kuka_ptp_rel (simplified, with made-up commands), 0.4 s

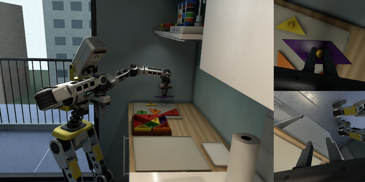R joints 116 48 -87 123 -63 99 -5, 321 -160 222, -1 0 -100, -99 13 1, 31. L joints -35 109 15 52 -84 84 -82, 322 724 129, -18 27 -95, 80 60 2, 16. Torso joints 420. Base. Camera 1060 -1064 697, -48 84 -27, 87 50 2

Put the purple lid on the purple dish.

L: PTP_REL {A1 -1.24, A2 4.53, A3 1.25, A4 9.10, A5 6.57, A6 4.25, A7 25.73}
L: GRIP(0.3)
